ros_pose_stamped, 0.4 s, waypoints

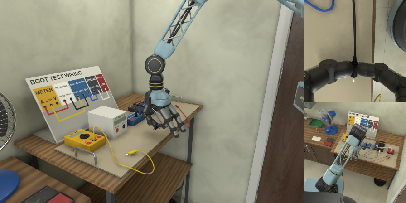R 640 -219 51, -5 1 -100, -93 37 5, 4, tips 0 -16 158, 30 110 168, 0 11 160, -30 110 168. Base. Camera 449 605 452, 24 -92 -32, -97 -26 0
pose: {position: {x: 0.6396, y: -0.2194, z: 0.0507}, orientation: {x: 0.563, y: -0.826, z: -0.020, w: 0.018}}
gripper: {position: 0.0037}
thumb: {thumb_x: 0.0000, thumb_y: -0.0155, thumb_z: 0.1581}
index: {index_x: 0.0303, index_y: 0.1098, index_z: 0.1682}
middle: {middle_x: 0.0000, middle_y: 0.0115, middle_z: 0.1601}
ring: {ring_x: -0.0303, ring_y: 0.1104, ring_z: 0.1682}
base: {forward: 0.0000, left: 0.0000, turn_left: 0.000}

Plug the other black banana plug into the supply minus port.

pose: {position: {x: 0.6646, y: -0.2108, z: 0.0540}, orientation: {x: 0.393, y: -0.915, z: -0.078, w: 0.036}}
gripper: {position: 0.0000}
thumb: {thumb_x: 0.0000, thumb_y: -0.0055, thumb_z: 0.1531}
index: {index_x: 0.0303, index_y: 0.1058, index_z: 0.1702}
middle: {middle_x: 0.0000, middle_y: -0.0046, middle_z: 0.1511}
ring: {ring_x: -0.0303, ring_y: 0.1051, ring_z: 0.1704}
base: {forward: -0.0001, left: 0.0000, turn_left: 0.000}
